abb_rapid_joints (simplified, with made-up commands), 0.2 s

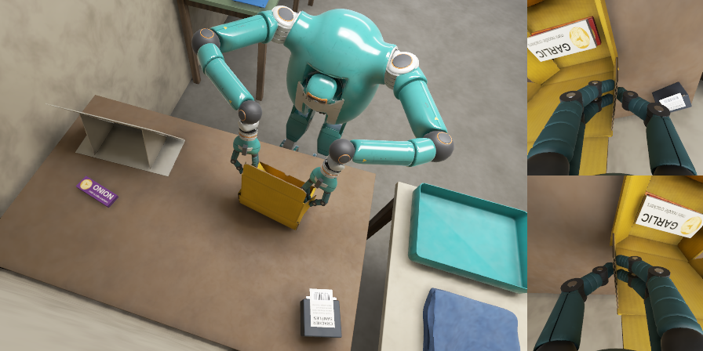R joints 102 54 -82 97 82 -70 -39, 565 -106 198, 34 9 -94, -29 96 -1, 0, tips 0 -7 145, 12 8 146, -12 8 146. L joints 90 58 -66 100 76 -79 -44, 563 149 201, 35 -8 -93, 28 96 2, 0, tips 0 7 145, 12 -8 146, -12 -8 146. Torso joints 466. Base. Camera 1024 154 1146, -44 -18 -88, -46 89 5
T_ROB_R: MoveAbsJ [102.4,54.3,-82.1,97.2,82.2,-69.8,-39.2], v10, fine, tool0;
T_ROB_R: g_MoveTo 0.0;
T_ROB_R: Set_thumb [0.0,-7.2,145.4];
T_ROB_R: Set_index [11.5,7.5,146.2];
T_ROB_R: Set_middle [-11.5,7.6,146.4];
T_ROB_L: MoveAbsJ [89.9,58.0,-65.8,100.0,76.1,-78.9,-44.0], v10, fine, tool0;
T_ROB_L: g_MoveTo 0.0;
T_ROB_L: Set_thumb [0.0,7.0,144.8];
T_ROB_L: Set_index [11.5,-7.6,146.0];
T_ROB_L: Set_middle [-11.5,-8.1,145.9];
Set_torso [465.8];
Set_base [0.0,0.0,0.0];

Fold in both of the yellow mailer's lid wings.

T_ROB_R: MoveAbsJ [102.8,52.9,-83.2,102.2,75.2,-71.8,-19.3], v100, fine, tool0;
T_ROB_R: Set_thumb [0.0,8.1,137.1];
T_ROB_R: Set_index [11.5,-1.1,141.6];
T_ROB_R: Set_middle [-11.5,-5.3,140.6];
T_ROB_L: MoveAbsJ [89.5,56.9,-66.4,105.3,69.4,-80.9,-25.3], v150, fine, tool0;
T_ROB_L: g_MoveTo 0.4;
T_ROB_L: Set_thumb [0.0,-6.2,137.4];
T_ROB_L: Set_index [11.5,0.2,142.6];
T_ROB_L: Set_middle [-11.5,3.3,141.0];
